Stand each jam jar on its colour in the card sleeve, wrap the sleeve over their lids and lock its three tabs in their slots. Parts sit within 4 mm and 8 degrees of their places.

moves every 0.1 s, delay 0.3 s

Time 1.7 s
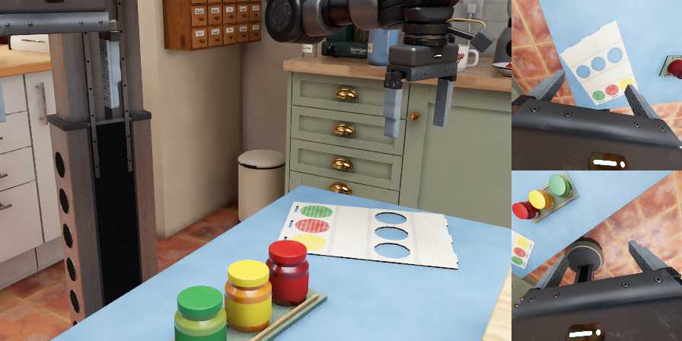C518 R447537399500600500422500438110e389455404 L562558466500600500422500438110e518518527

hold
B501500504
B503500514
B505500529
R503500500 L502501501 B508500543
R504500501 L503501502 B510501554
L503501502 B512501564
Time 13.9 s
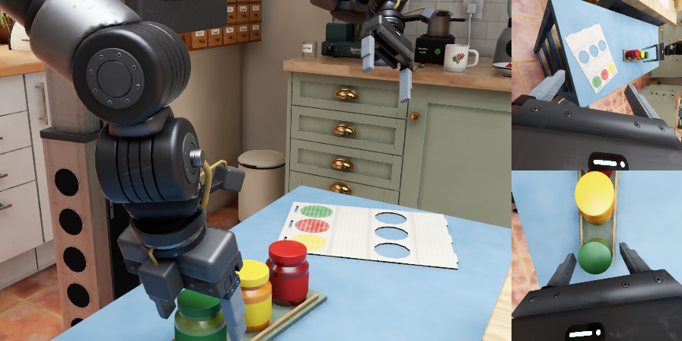C518 R486593384515594531590500456080e429490382 L561549520490569428428445457110e557512629

hold
hold
hold
hold
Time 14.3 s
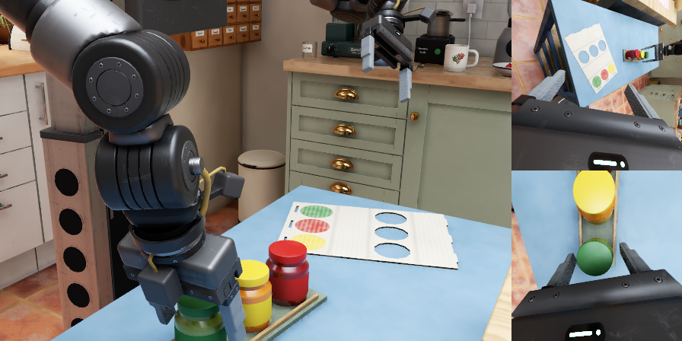C518 R486594384515594531590500456080e429490382 L561549520490569428428445457110e557512629

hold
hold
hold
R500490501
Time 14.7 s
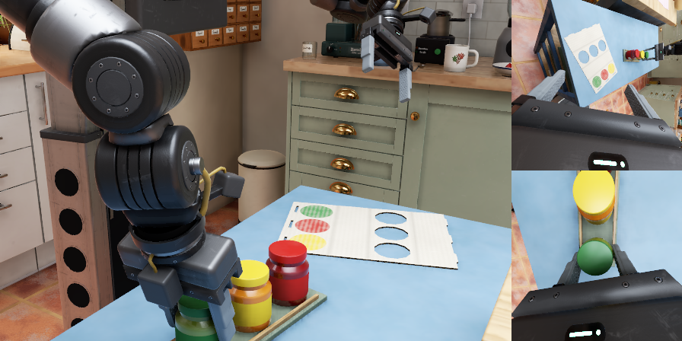C518 R486594384515594531590500456054e429490382 L561549520490569428428445457110e557512629

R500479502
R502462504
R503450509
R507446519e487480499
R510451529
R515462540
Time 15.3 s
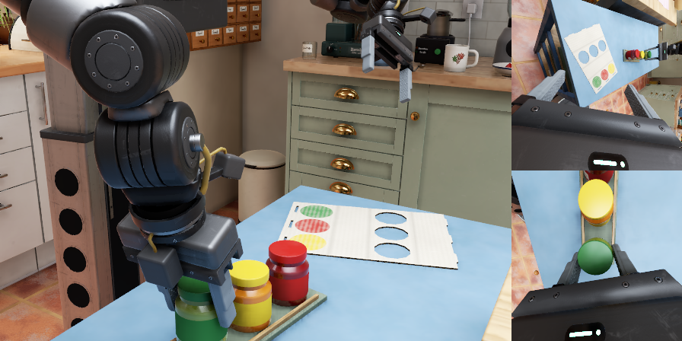C518 R487584385515594530590500456055e424486382 L561549520490569428428445457110e557512629

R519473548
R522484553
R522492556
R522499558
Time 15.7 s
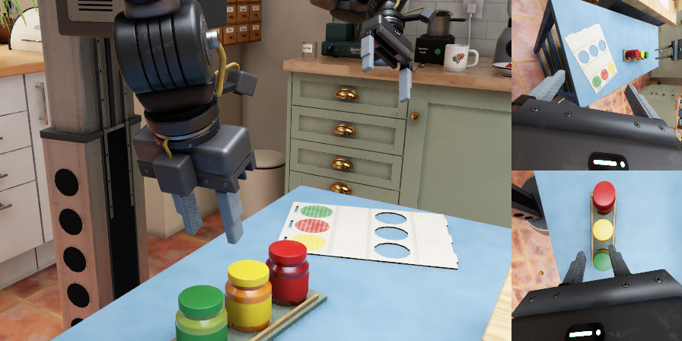C518 R491566397515594530590499456042e423481381 L561549520490569428428445457110e557512629

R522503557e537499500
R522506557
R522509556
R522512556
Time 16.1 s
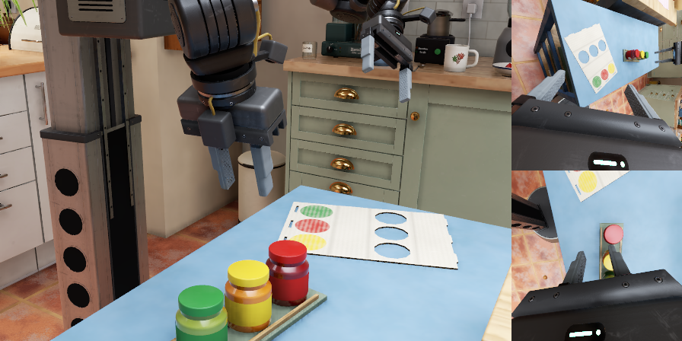C518 R500563419515594530590500456042e435481381 L561549520491569428428445457110e557512629

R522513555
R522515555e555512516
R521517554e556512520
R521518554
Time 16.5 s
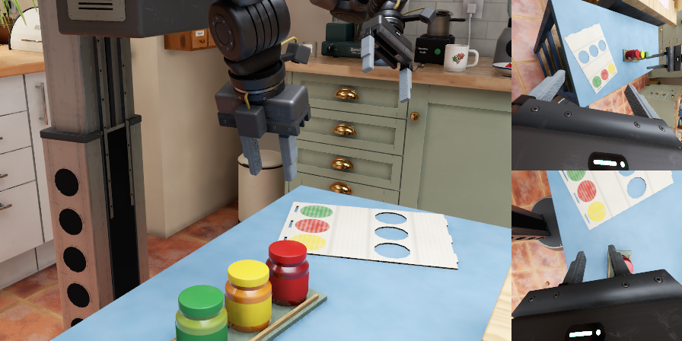C518 R508567441515594530590500456042e454484385 L561549520491569428428445457110e557512629

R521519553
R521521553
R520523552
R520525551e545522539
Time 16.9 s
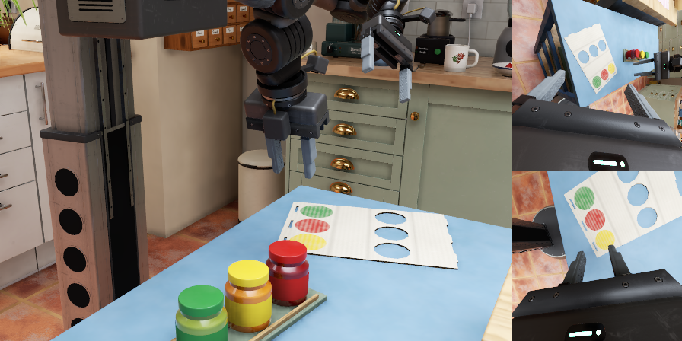C518 R516574462515594531590500456042e476490394 L561549520490569428428445457110e557512629

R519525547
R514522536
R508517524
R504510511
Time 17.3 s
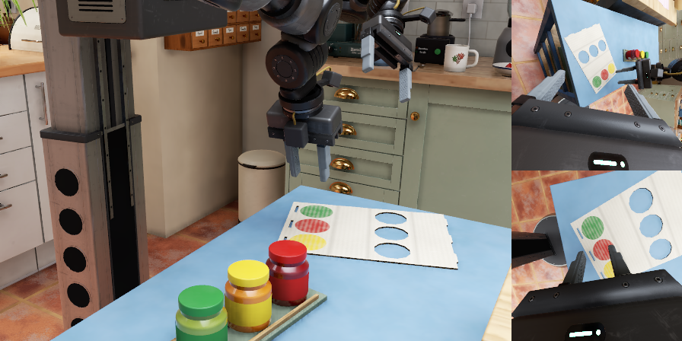C518 R524584483515594531590500456042e494499409 L561549520491569428428445457110e557512629

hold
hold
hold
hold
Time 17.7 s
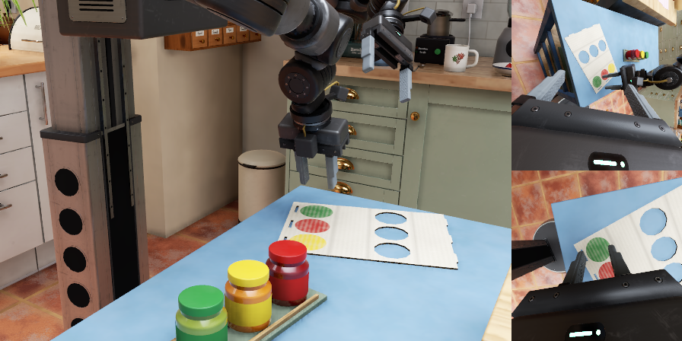C518 R527590491515594531590500456042e498503415 L561549520490569428428445457110e557512629

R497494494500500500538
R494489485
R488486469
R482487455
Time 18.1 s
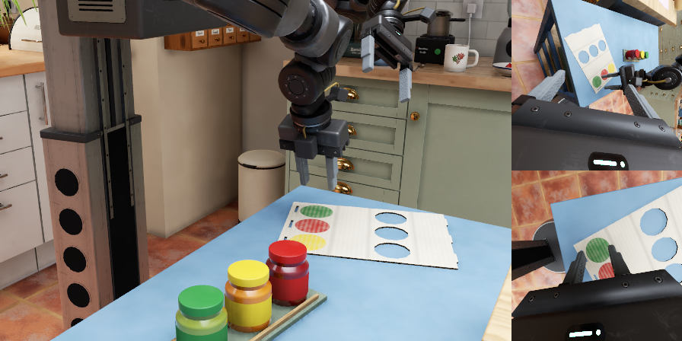C518 R527589491515594531590500456042e497503414 L561549520490569428428445457110e557512629

R478488447e456483460
R477490444e452484463
R477493444e449485466
R478495444
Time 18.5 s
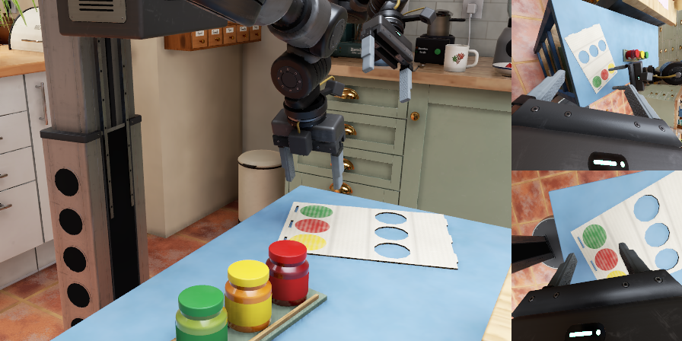C518 R522584478515594531590500456080e485497402 L561549520490569428428445457110e557512629

R478494445
R477495444
R477495444
R478496444
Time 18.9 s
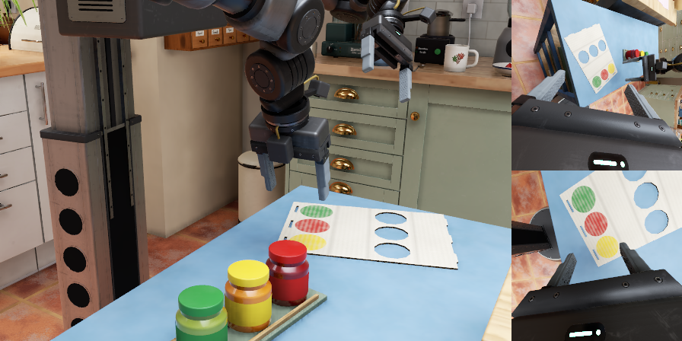C518 R514582456515594531590500456080e465492389 L561549520490569428428445457110e557512629

R478496444
R478496443e458490493
R477497443e462489495
R477497444
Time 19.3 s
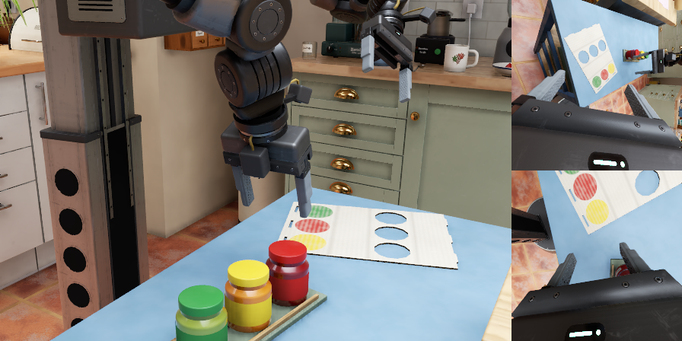C518 R505580434515594531590500456080e444489383 L561549520490569428428445457110e557512629

R477498444
R478497444
R478499444
R479500447
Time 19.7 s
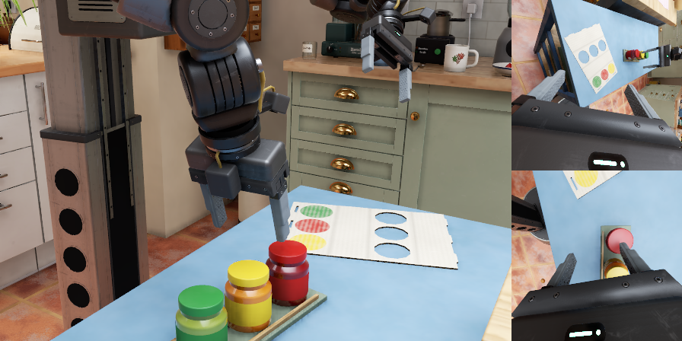C518 R496578411515594531590500456080e430485381 L561549520490569428428445457110e557512629

R484503458
R488504471
R495503486
R498501496
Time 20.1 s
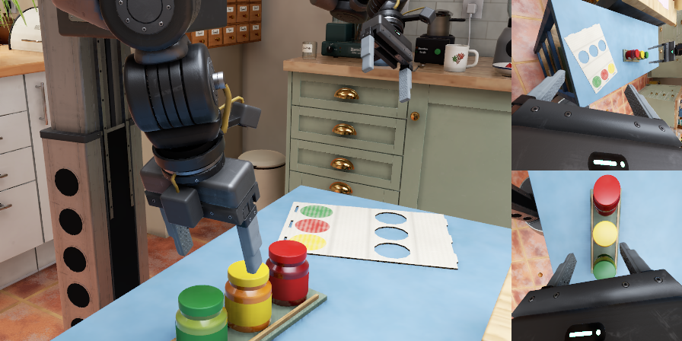C518 R488578390515594531590500456080e424485382 L561549520491569428428445457110e557512629

hold
hold
R500500500
R500504500
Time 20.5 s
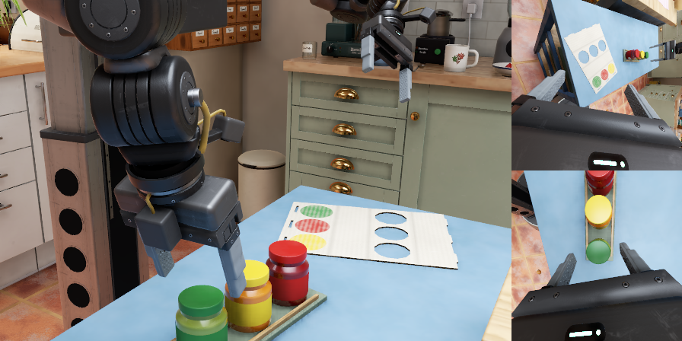C518 R486579385515594531590500456080e424485382 L561549520490569428428445457110e557512629

R501510500
R501519500
R500529499
R500532499e513510500
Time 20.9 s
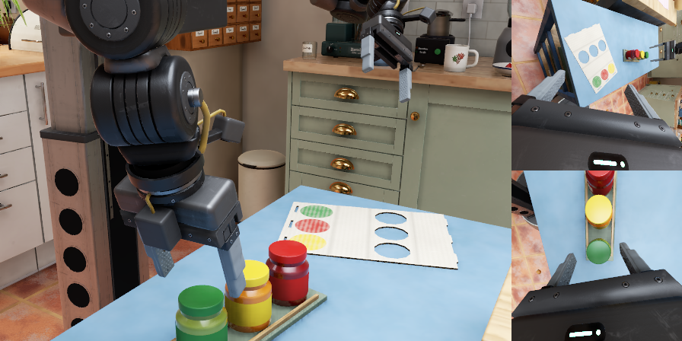C518 R486580385515594531590500456080e424486382 L561549520490569428428445457110e557512629

R500527499e512508500
R500516499
R499507500
hold
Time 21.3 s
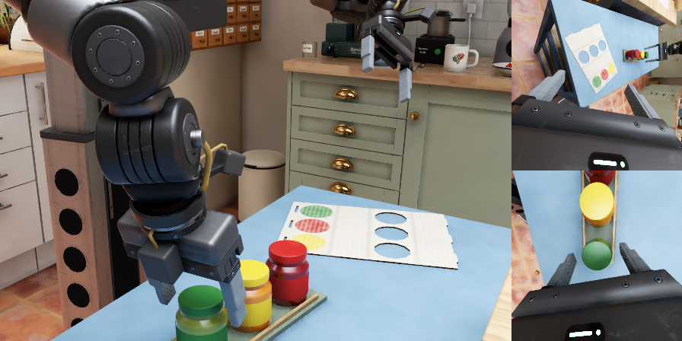C518 R486591385515594531590501456080e429489382 L561549520491569428428445457110e557512629

hold
R500500500500500500462
hold
hold
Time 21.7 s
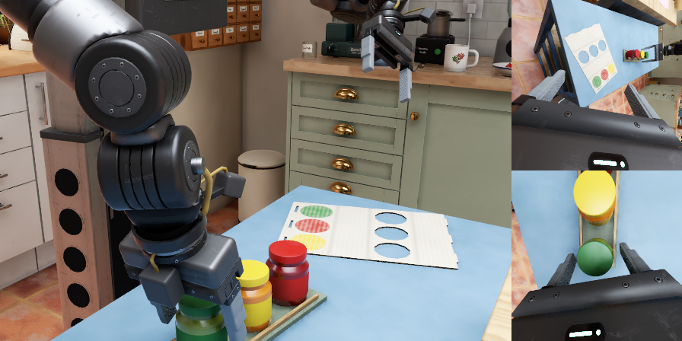C518 R486594384515594531590500456080e429490382 L561549520490569428428445457110e557512629

hold
hold
hold
hold
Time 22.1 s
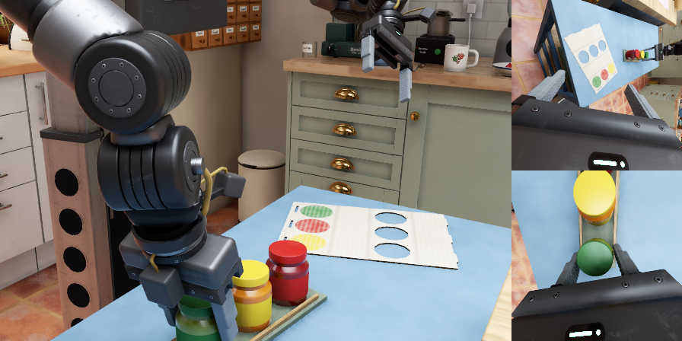C518 R486594384515594531590500456055e429490382 L561549520490569428428445457110e557512629

hold
R500491500
R500480501
R502463504
R503451508
R506445516
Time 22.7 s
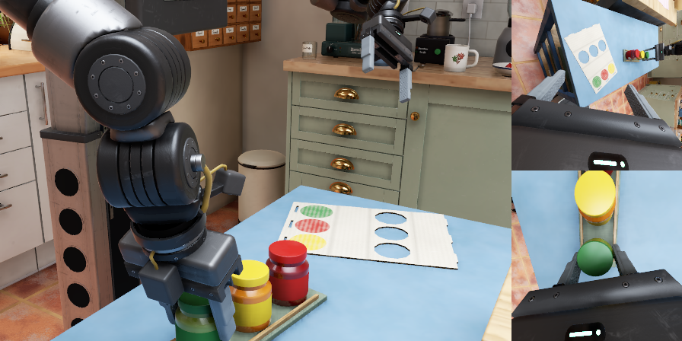C518 R486591384515594531590500456054e428489382 L561549520490569428428445457110e557512629

R509447524
R514456534
R517464542
R519474549e512490500
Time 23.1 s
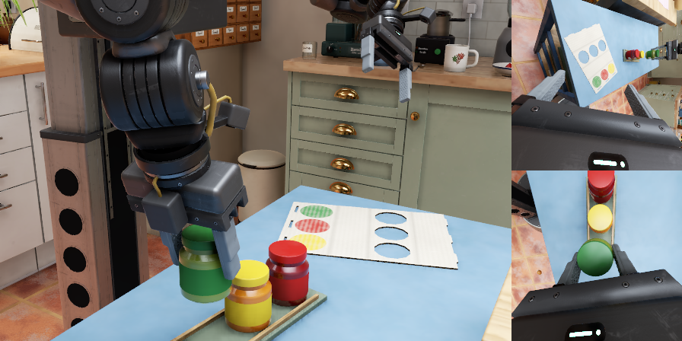C518 R488571390515594530590500456054e422483382 L561549520490569428428445457110e557512629

R521481553
R522488555
R522493555
R522497555
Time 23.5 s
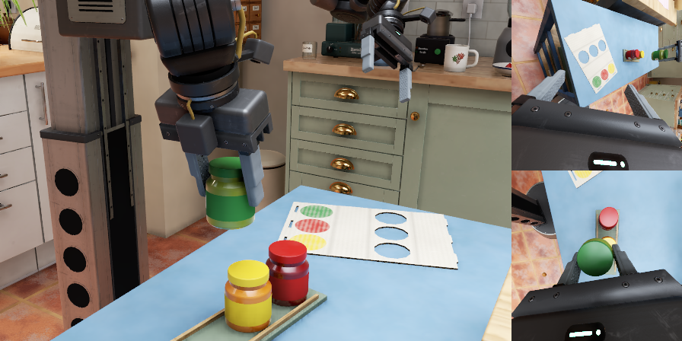C518 R495560408515594530590500456054e426479381 L561549520490569428428445457110e557512629

R521501555
R522504555e547500506 Le500500500
R521506556
R521508555
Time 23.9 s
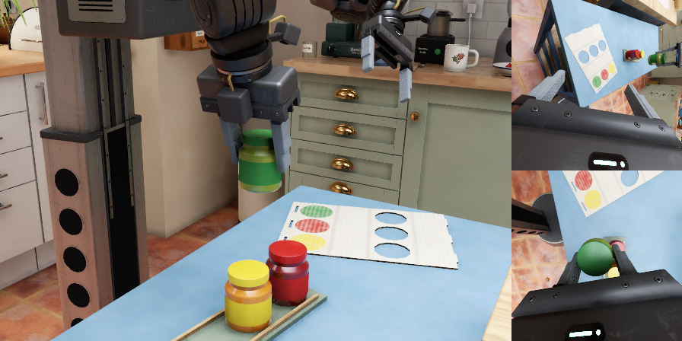C518 R504559429515594530590500456054e440479382 L561549520490569428428445457110e557512629

R521510555
R521512553
R521515553e556512525
R520518552e554513528
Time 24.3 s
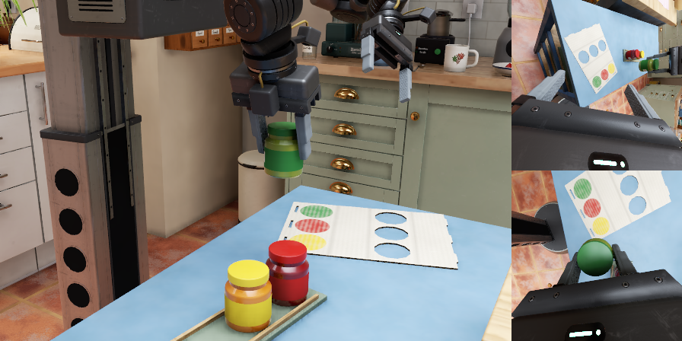C518 R512562451515594531590500456054e461481387 L561549520491569428428445457110e557512629

R520520551e552514532
R519524549
R519527547
R516534542
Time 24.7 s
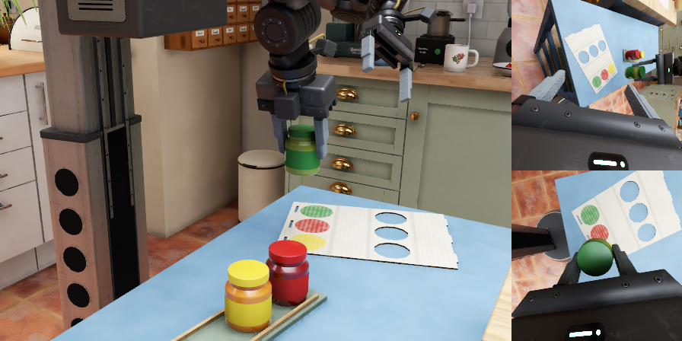C518 R520570471515594531590501456054e482487398 L561549520490569428428445457110e557512629

R513538535
R508534522
R504526510
R501514502
